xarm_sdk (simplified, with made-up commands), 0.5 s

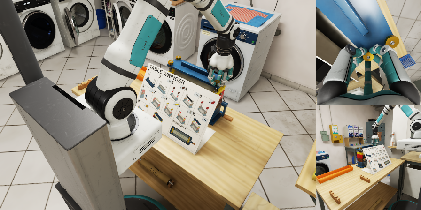R 606 -69 258, 0 0 -100, -2 -100 0, 22, tips 0 -18 146, 18 -7 146, 11 15 147, -13 15 146, -18 -6 146. Base. Camera -221 -429 879, 56 50 -67, 66 -75 -1
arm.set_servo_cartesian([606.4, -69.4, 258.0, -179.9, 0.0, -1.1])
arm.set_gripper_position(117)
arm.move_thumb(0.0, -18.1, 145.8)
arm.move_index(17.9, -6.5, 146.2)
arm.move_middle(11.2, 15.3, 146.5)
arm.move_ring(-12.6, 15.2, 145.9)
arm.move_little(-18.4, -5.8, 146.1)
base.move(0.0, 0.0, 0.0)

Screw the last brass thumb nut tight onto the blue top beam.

arm.set_servo_cartesian([606.7, -70.2, 258.0, -180.1, 0.1, -61.5])
arm.set_gripper_position(37)
arm.move_thumb(0.0, 0.8, 133.9)
arm.move_index(-8.4, 6.8, 127.1)
arm.move_middle(-7.2, -9.6, 126.1)
arm.move_ring(6.4, -4.7, 127.9)
arm.move_little(9.6, 0.9, 127.1)
base.move(-0.1, 0.0, 0.0)
